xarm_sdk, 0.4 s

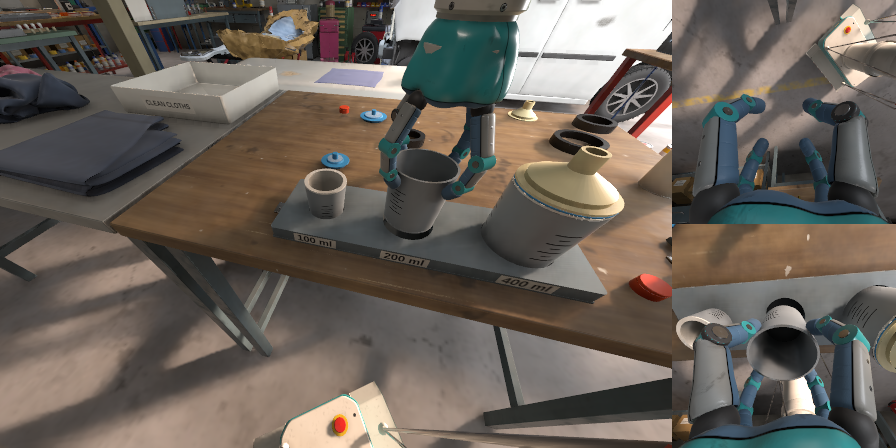R 321 -200 110, 0 1 -100, -100 -9 0, 66, tips 0 -41 123, 39 0 123, 0 39 123, -40 0 123. L 350 381 218, 0 0 -100, 0 -100 0, 58, tips 0 35 123, 35 0 123, 0 -36 123, -36 0 123. Base. Head -21 46. Camera 151 -29 249, 65 -25 -72, -36 -93 0
right.set_servo_cartesian([320.6, -200.4, 110.4, -179.8, 0.4, -85.1])
right.set_gripper_position(447)
right.move_thumb(0.0, -40.7, 122.9)
right.move_index(39.3, 0.0, 122.9)
right.move_middle(0.0, 39.0, 122.9)
right.move_ring(-39.6, 0.0, 122.9)
left.set_servo_cartesian([349.7, 380.6, 217.5, 179.8, 0.1, 0.0])
left.set_gripper_position(390)
left.move_thumb(0.0, 35.5, 123.4)
left.move_index(35.3, 0.0, 123.2)
left.move_middle(0.0, -35.7, 123.1)
left.move_ring(-35.6, 0.0, 123.2)
base.move(0.0, 0.0, 0.0)
head.move(-21.0, 46.1)

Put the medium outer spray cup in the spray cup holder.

right.set_servo_cartesian([323.2, -204.6, 105.2, -179.8, 0.4, -85.1])
right.set_gripper_position(347)
right.move_thumb(0.0, -30.9, 121.1)
right.move_index(24.3, 1.0, 119.9)
right.move_middle(-1.0, 23.4, 119.9)
right.move_ring(-24.6, 1.0, 120.0)
left.set_servo_cartesian([349.6, 380.5, 217.6, 179.8, 0.2, 0.0])
left.set_gripper_position(391)
left.move_thumb(0.0, 35.5, 123.6)
left.move_index(35.1, 0.0, 123.4)
left.move_middle(0.0, -35.4, 123.5)
left.move_ring(-35.9, 0.0, 123.6)
